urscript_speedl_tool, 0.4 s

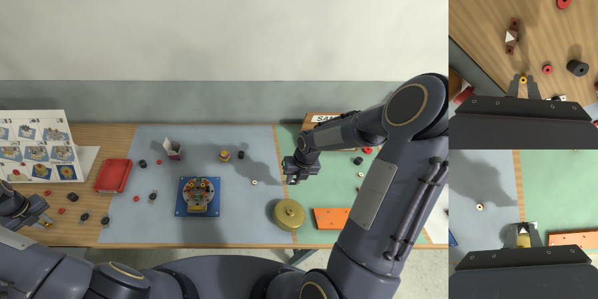R 252 689 395, 0 100 0, 100 0 -1, 23. L -634 761 263, 0 100 0, 64 0 77, 17. Base. Head 0 52. Camera 1591, 0 79 61, 100 0 0

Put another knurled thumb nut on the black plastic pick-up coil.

speedl(in_tool([-0.046, -0.210, 0.004, 0.00, 0.00, 0.00]), a=5) # right
rq_move(223) # right
speedl(in_tool([-0.040, 0.054, -0.162, 0.00, 0.00, -0.17]), a=5) # left
rq_move(235) # left
set_base([0.000, 0.000, 0.000])
set_head([0.00, 0.00])
